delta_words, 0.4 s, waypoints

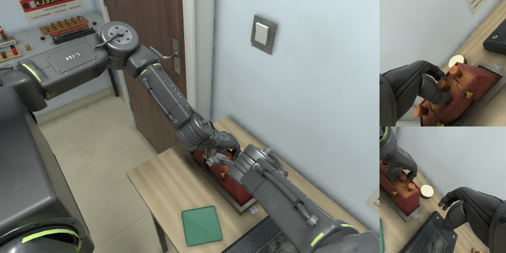R 160 558 347, 0 100 0, 69 0 72, 29, tips 12 18 104, 20 61 106, 5 60 105, -9 34 55, -18 32 50. L 98 642 493, 6 100 6, -89 8 -45, 28, tips 12 -19 104, 20 -59 105, 5 -60 105, -8 -35 50, -18 -33 45. Base. Camera 1550, -2 71 70, 100 3 0

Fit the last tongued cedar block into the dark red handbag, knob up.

R right 9 near 11 open 1t500501500m500500500r500500499l500500499 L left 1 up 17 tipnear 1 tipleft 1 open 2t500501500i500499500m501499500r500501505l500500502 B500500500
